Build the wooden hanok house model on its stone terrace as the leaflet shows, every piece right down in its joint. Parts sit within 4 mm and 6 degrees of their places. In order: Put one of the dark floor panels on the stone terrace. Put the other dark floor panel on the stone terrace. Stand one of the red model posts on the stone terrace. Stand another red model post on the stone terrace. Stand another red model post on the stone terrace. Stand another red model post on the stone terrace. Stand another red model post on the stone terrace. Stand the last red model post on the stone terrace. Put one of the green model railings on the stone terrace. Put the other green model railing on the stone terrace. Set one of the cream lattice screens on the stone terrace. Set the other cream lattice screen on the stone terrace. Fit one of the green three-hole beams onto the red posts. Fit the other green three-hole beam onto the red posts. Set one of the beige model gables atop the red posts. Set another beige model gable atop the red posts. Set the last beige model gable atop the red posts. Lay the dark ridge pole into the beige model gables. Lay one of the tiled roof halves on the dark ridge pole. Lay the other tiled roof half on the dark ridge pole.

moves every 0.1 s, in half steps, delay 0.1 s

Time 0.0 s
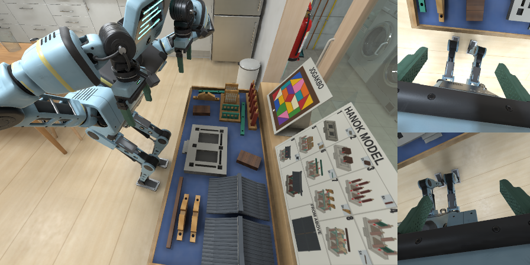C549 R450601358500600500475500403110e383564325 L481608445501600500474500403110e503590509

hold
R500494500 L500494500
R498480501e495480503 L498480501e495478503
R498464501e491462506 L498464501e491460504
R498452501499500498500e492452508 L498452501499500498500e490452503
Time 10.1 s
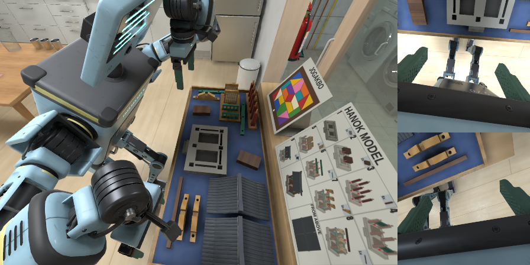C549 R467622279500600500473500404110e402592245 L486589388501600500473500404110e505571453

hold
hold
hold
hold
L505512517500498500497e497498527
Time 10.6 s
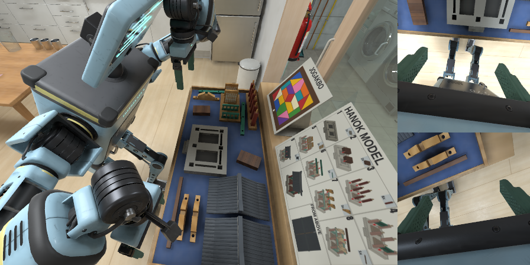C549 R467622279500600500473500404110e402592245 L486589388501600500473500404110e505571453

L511524537500494500490e491494557
L517536558500492500500e484496585
L520544573500490500493e480506598
L522548581500488500500e482526599
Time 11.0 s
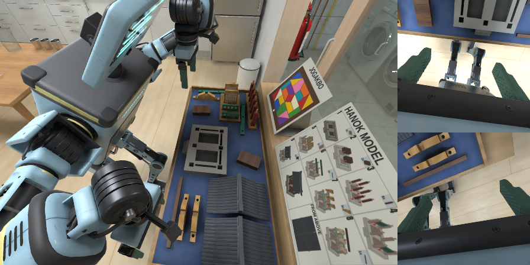C549 R467622279500600500473500404110e402592245 L489595397501600500477500403094e503570464

L524552583500488502493e484542595
L525556585500488502500
L525556585500488500493
L522558581500488500500
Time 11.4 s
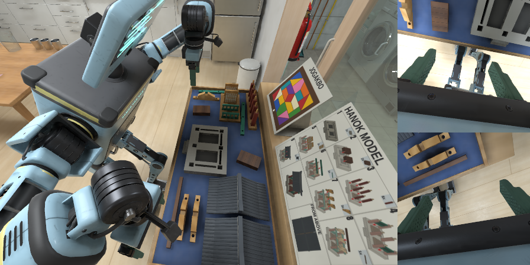C549 R467622279500600500473500404110e402592245 L494606415500600500486500401080e499578485

L521564575500488500496
L519574566502490500500
L514584552502492500500
L509594535500494500500
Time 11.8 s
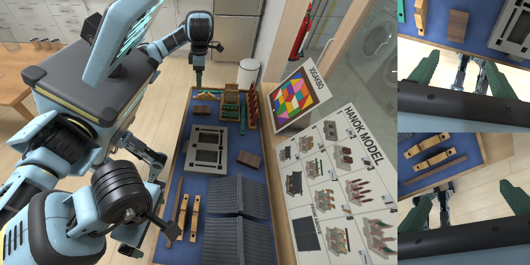C549 R467622279500600500473500404110e402592245 L498621430500600500494500400075e492590501

L506598519e475538531
L502602508
L500602502
L498596500
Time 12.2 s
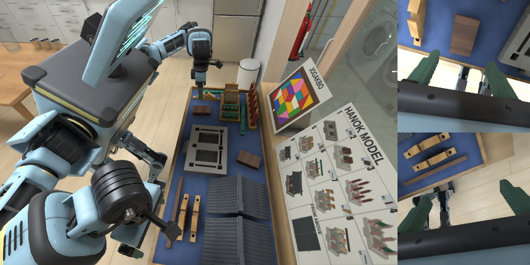C549 R467622279500600500473500404110e402592245 L499643434500600500496500400075e486599509

L498584500
L500564500
L500544500
L500522500
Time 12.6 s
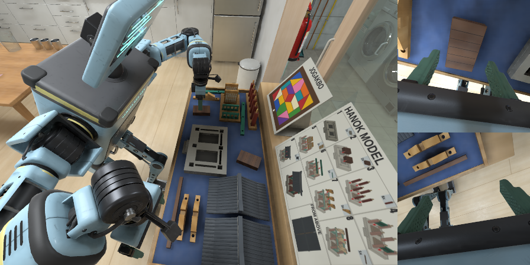C549 R467622279500600500473500404110e402592245 L499659434500600500496500400075e486606510

hold
hold
hold
L506512501
L510528500502500500500
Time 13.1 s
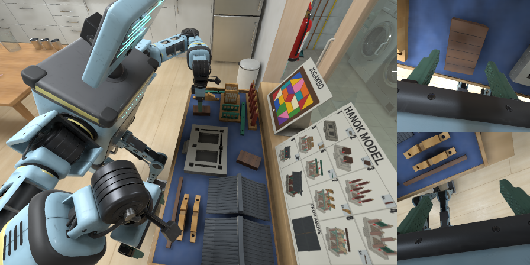C549 R467622279500600500473500404110e402592245 L499661434500600500496500400075e485608510

L506536501
L502534502e500504500
L500520502500500498500
L500506500
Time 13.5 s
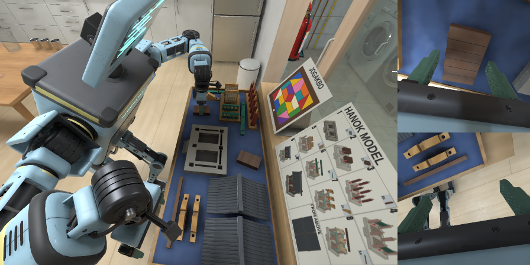C549 R467622279500600500473500404110e402592245 L501668434500600501496501400075e486609510

hold
L500500500500500500460
L500500500500500500460
L500500500500500500460
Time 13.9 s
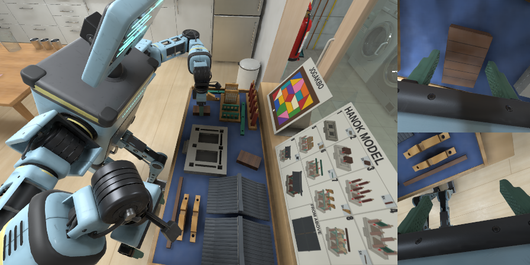C549 R467622279500600500473500404110e402592245 L501668434501600500496500400075e486609510

L500500500500500500460
L500500500500500500490
L500500500500500500490
L500496500500500500490
L500482500
L501464494
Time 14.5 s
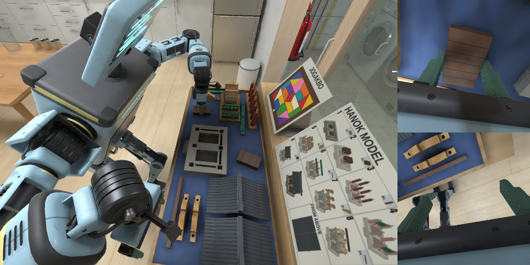C549 R467622279500600500473500404110e402592245 L501668434501600500496500400057e486609510

L505454471
L509452443500502500500
L513464418500504500500
L515476399500506500500e573488404
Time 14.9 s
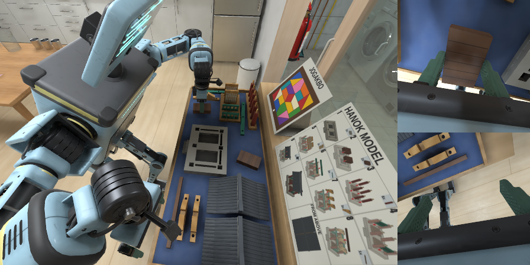C549 R467622279500600500473500404110e402592245 L501659428501600500496500400057e491607505

L516482393500506500500e569488393
L516484393500504500500e558490391
L514484393498504500500e547492393
L514486393498506500500e537488397
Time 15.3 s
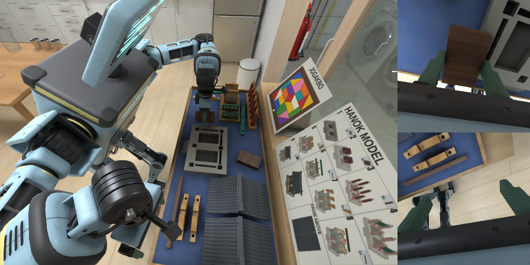C549 R467622278500600500473500404110e402592245 L505655406501600501492501400057e505604483

L514498402
L511516418500504498500
L507530452
L504534481
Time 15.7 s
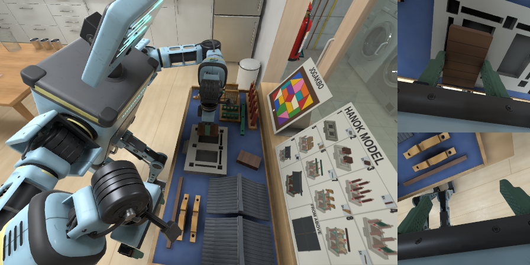C549 R467622278500600500473500404110e402592245 L507655385501600501489501401057e512604462

L502522498
L500510500
hold
hold
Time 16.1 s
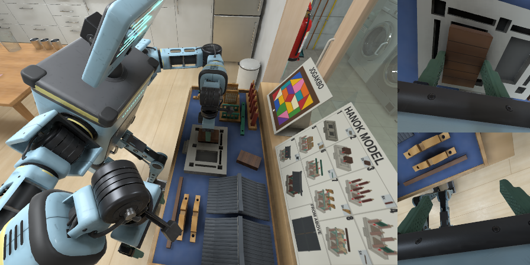C549 R467622279500600500473500404110e402592245 L508659383501600500488500401057e512606459

hold
L500502502
L503506504500502500500
L502510502
L500508500
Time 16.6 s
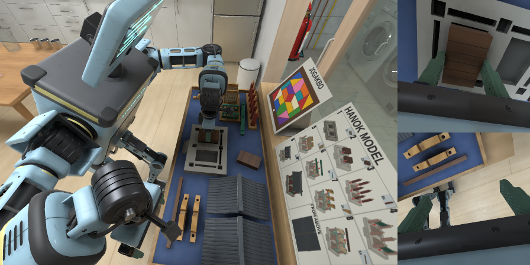C549 R467622279500600500473500404110e402592245 L508660383501600500488500401057e512607460

L500506500
L500506500
L500508500
L500510500
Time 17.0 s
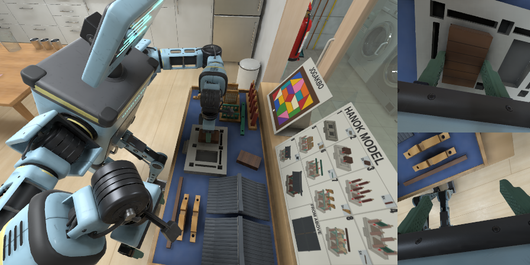C549 R467622279500600500473500404110e402592245 L508662383501600500487501401057e512608460

L500498500
hold
hold
hold
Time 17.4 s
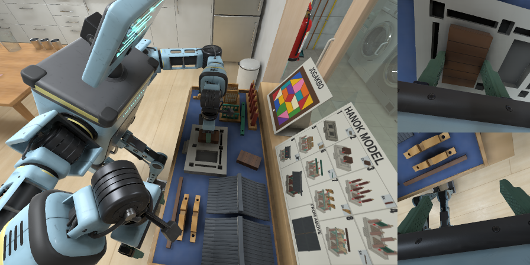C549 R467622279500600500473500404110e402592245 L508662383501600500487500401057e512608460

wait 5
L498500502
L498504502
L500508500
L500510500
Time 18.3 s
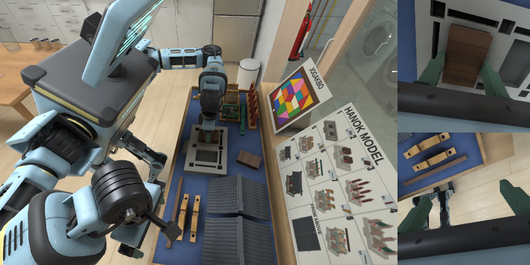C549 R467622279500600500473500404110e402592245 L508662383501600500487500401057e512608460

L500508500
L500510500
L500510500
L500508500
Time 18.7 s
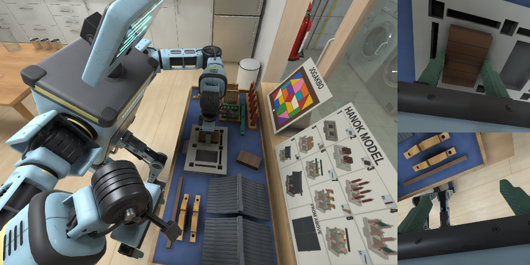C549 R467622279500600500473500404110e402592245 L508664383501600500487500401057e512609460

hold
L500502500
hold
hold
L500502500500500500512
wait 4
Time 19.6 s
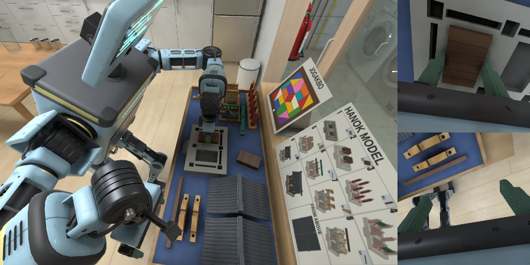C549 R467622279500600500473500404110e402592245 L508665383501600500487500401057e512610460

hold
L500492500
L500474500
L509456494500502500500
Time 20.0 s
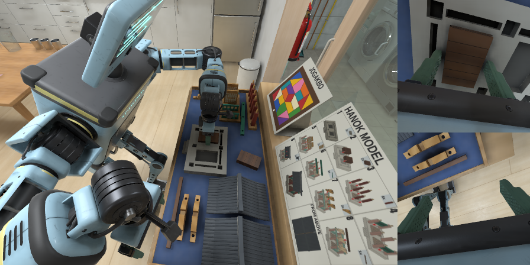C549 R467622279500600500473500404110e402592245 L508665383501600500487500401069e512610460

L534450477500508500500
L558458462500514500500
L576476451500518500500
L585494445500520500503e503490440
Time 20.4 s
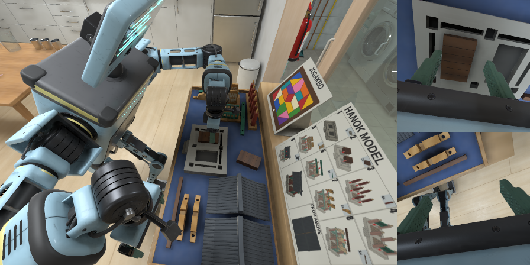C549 R467622279500600500473500404110e402592245 L515656379501600500482500402069e513605456

L589500442500520500500e500492429
L589500442500520498500e497496421
L587500443500520498500e491498420
L585504445500520498500e486498409
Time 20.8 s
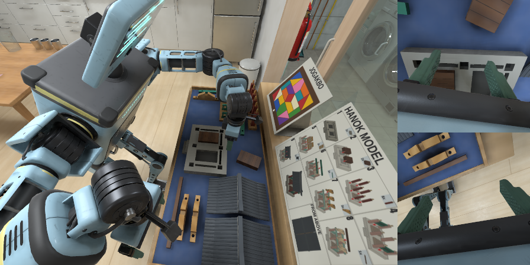C549 R467622279500600500473500404110e402592245 L533654367500600500467500405072e513604441

L576514451500518498500
L563526457500516498500
L538536474500510498500
L517534491
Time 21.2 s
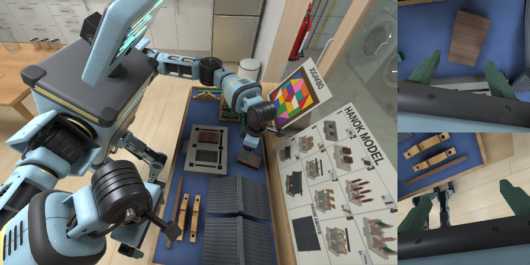C549 R467622279500600500473500404110e402592245 L549657356499600500455500411072e509605421

L506522499
hold
hold
hold
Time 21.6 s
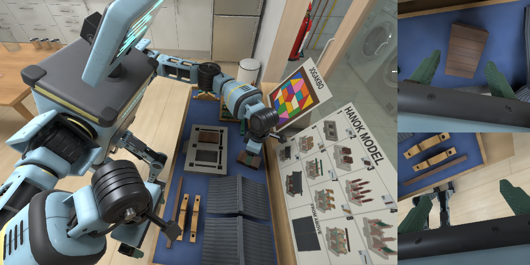C549 R467622279500600500473500404110e402592245 L551662355500600500454500411072e507608418

L500514500
L500526500
L498530500
L498526500
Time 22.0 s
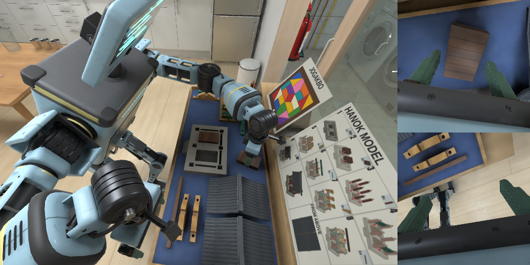C549 R467622279500600500473500404110e402592245 L551665355500600500454500411072e507609418

L500516500
hold
hold
L500500500500500500460
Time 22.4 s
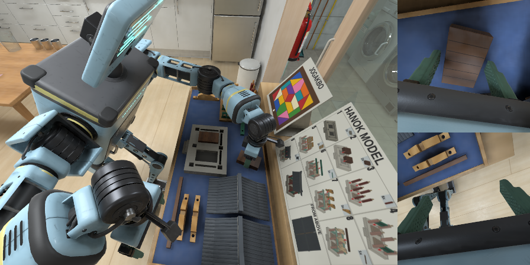C549 R467622279500600500473500404110e402592245 L551668355500600500454500411072e507611418

L500500500500500500460
L500500500500500500460
L500500500498500500460
L500496500500500500490
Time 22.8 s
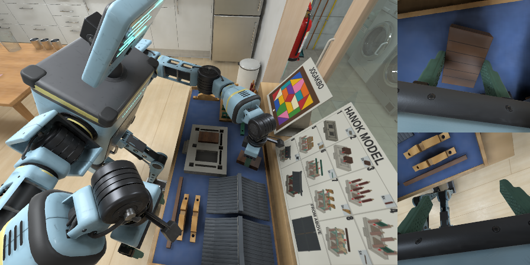C549 R467622279500600500473500404110e402592245 L551668355501600500454500411058e507611418

L500482500500500500490
L498464498500500500490
L486444501500498500500
L470434502500494500500e509460527
